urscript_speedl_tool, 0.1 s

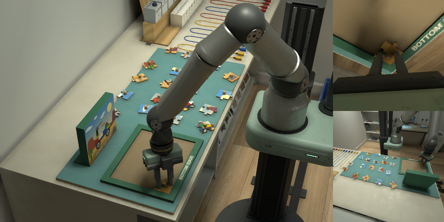R -15 1077 1022, 5 98 -17, 94 2 34, 28. Camera 1115, -1 62 79, 100 1 0

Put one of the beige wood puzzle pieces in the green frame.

speedl(in_tool([-0.008, 0.005, -0.040, 0.00, 0.00, 0.00]), a=5)
rq_move(191)
